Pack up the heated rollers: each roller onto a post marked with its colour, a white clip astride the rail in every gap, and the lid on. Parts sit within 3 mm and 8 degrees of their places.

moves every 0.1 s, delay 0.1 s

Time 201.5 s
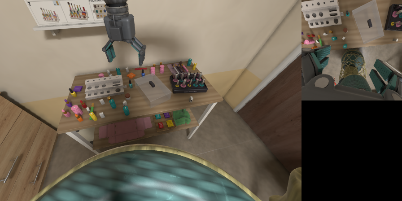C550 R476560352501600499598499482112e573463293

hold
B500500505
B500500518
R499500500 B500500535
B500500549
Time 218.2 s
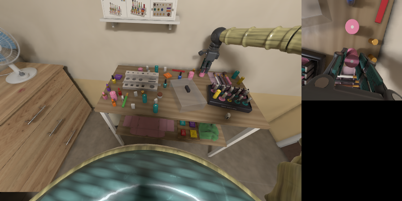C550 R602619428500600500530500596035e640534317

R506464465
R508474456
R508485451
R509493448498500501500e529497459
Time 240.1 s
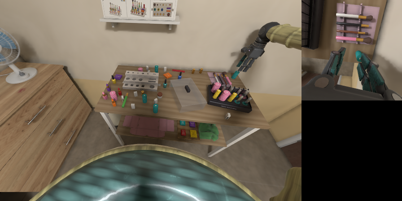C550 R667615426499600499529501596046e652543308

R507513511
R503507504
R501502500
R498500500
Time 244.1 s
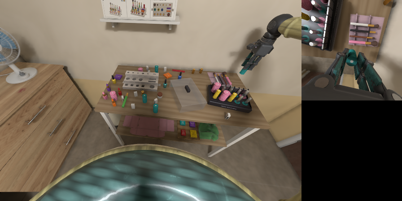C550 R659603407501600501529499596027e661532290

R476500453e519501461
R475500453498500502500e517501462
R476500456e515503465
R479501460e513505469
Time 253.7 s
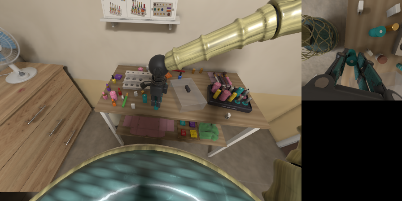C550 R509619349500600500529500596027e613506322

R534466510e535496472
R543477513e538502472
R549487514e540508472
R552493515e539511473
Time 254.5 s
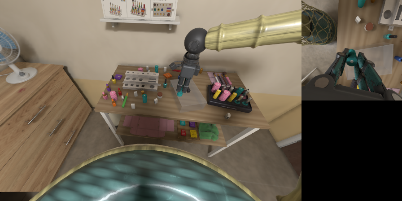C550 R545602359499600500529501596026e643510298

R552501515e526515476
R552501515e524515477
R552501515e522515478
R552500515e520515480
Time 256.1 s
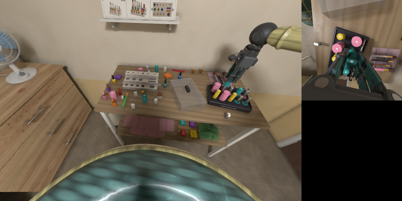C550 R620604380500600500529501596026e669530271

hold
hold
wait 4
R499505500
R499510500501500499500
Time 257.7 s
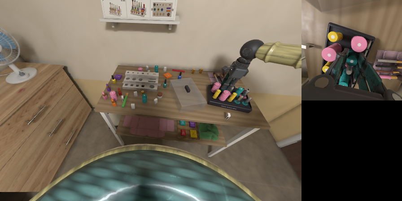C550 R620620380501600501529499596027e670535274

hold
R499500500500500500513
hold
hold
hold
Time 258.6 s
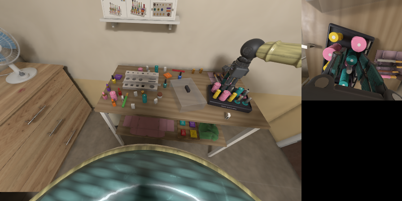C550 R619617380501600501529499596040e670534273

R452491497500498500500e489490517
R446496496e485487521
R445498495500498500500e483487523
R446499495500497500500e482489525
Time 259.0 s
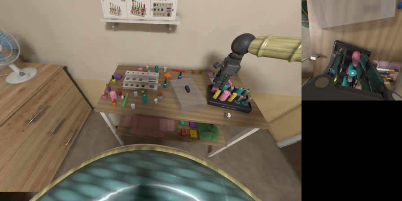C550 R601613378501600501527499596040e665529279

R446500496499497501500e480488526
R445500496499497501500e478488527
R445500495500497501500e477489527
R445499495500497501500e476489527
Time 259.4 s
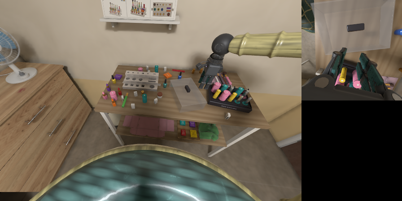C550 R578612376501600500523500597040e656523291

R446499495500497501500e473489528
R446500496500497501500e471490528
R446500495500497501500e470491528
R446500495500497501500e468491528
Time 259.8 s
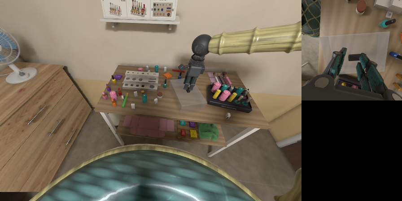C550 R554612374501600500519500598040e644518303

R446499496500497501500e465492528
R446500496500497500500e464493527
R446500495500497500500e462494526
R446500495500497501500e461494525
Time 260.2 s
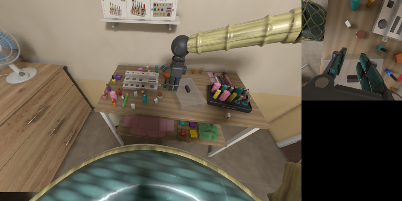C550 R531613372501600500514500599040e629514316

R446500495500497501500e460495524
R446502495500498501500e459497523
R449505496500498501500e459500522
R454508496e462501519
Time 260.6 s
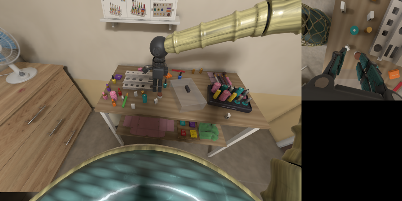C550 R507613370501600500510500599040e610512327

R464511497e469504516
R477515498
R489514499
R496508500
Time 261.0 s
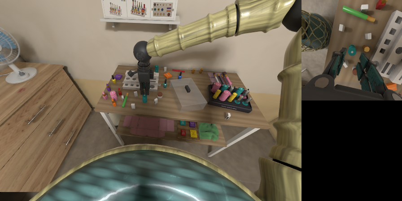C550 R491618369501600500509500600040e596513334

R498503500
hold
R501501500
hold
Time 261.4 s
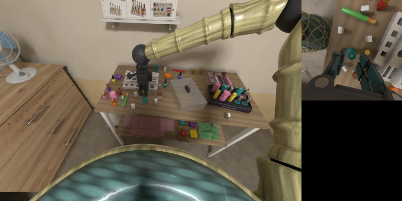C550 R490620369500600500509500600040e595514335

hold
hold
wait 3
R501500499
hold
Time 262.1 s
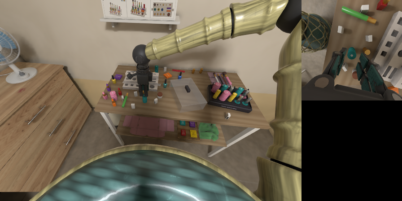C550 R490620369500600500509500600040e595514335

hold
hold
R499507500500500500506
R500514500
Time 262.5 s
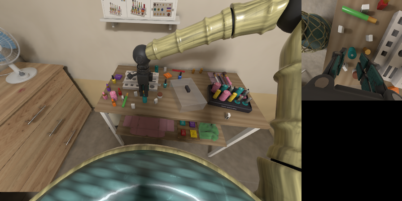C550 R491621369500600500509500600040e595514335

R500517500e498510506
R500516500e499511506
R500515499
R500512500
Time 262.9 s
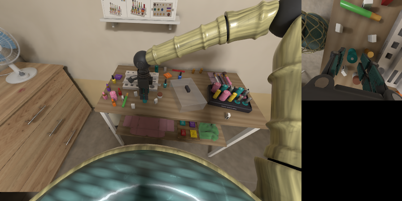C550 R491628369500600500509500600046e595517337

hold
R500502500
hold
hold
R499500500500499500472
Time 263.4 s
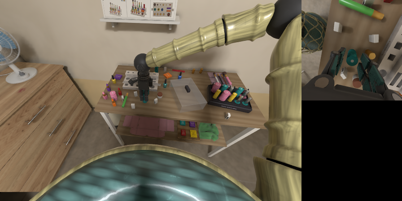C550 R491630369500600500509500600046e594519338

hold
hold
hold
hold
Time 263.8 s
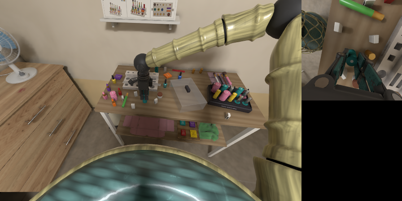C550 R490631369500600500508500600027e594519338

hold
R500498499
R500489499
R500477500e505490493
R503462500500501500500e509484488
R508453500e514480484
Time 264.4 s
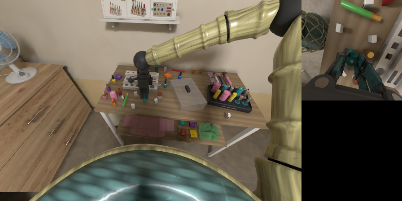C550 R491626369500600500508500600027e595516337

R520454498500501500500e524481479
R533461498499502500500e534485475
R545473497e541492473
R552483497499502499500e545497473
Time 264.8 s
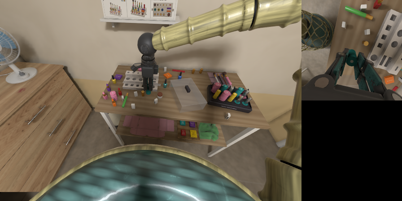C550 R499607368499600500511500599026e605508328

R555492497500502499500e546502472
R556497497500502499500e545506472
R556500497500502499500e544507470
R556500497499503499500e542508469
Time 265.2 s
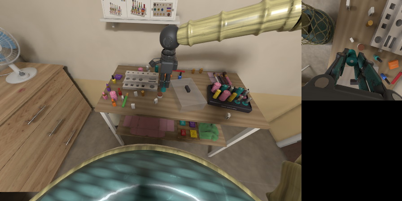C550 R522602367500600500513500599026e626509315

R556501496499503499500e540510468
R556500497500503499500e539511466
R556500497500503500500e537512465
R556500497e535513465
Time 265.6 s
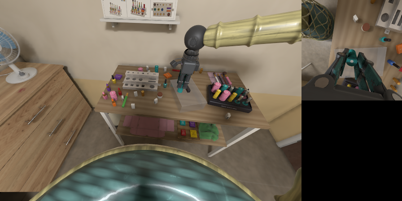C550 R547602365500600500518500598026e644513300

R556501497499502499500e533515465
R556501497500503499500e530516465
R557501497500503499500e528516464
R557500497500503499500e526517464
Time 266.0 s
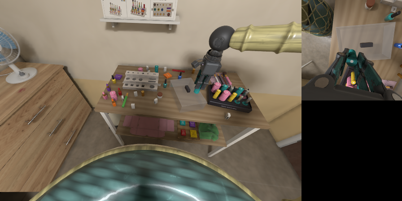C550 R571602364499600500521500598026e659520284

R556500497500503499500e524518465
R556500497500502499500e521518466
R556500496499502499500e519519468
R556500497499502499500e517519469
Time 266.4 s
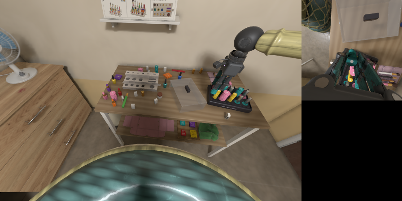C550 R595602362499600500525500597026e669528268

R556501497500502499500e515518470
R555501497500502498500e513518473
R552500497500502498500
R546501498500502499500
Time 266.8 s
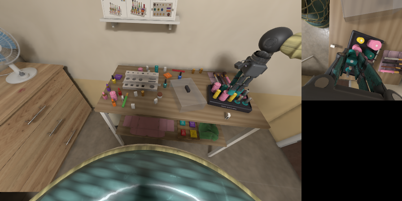C550 R620602361499600500528501596026e676537255

R537503498
R526504499
R513503500
R503503500
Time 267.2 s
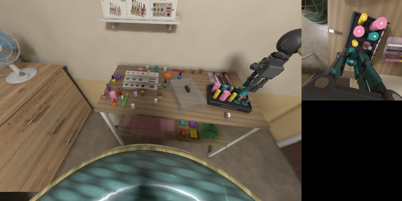C550 R636603360499600500529501596026e679542247

hold
hold
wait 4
R499499501
hold
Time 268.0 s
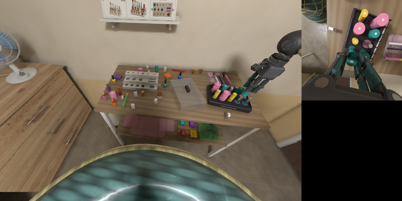C550 R637604360500600500529500596026e679542247

hold
hold
R499505499
R500510500501500500500
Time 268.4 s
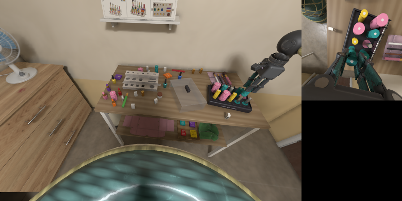C550 R637604360500600500529500596026e679542247

R500512500
R500514499
R499520500e502509501
R499526500
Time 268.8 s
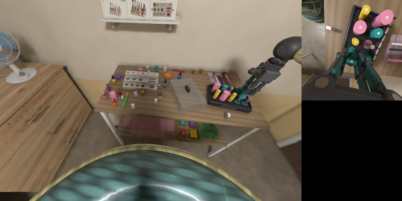C550 R637610360500600500529500596026e680543247

R499525500
R499520500
R499510500
hold
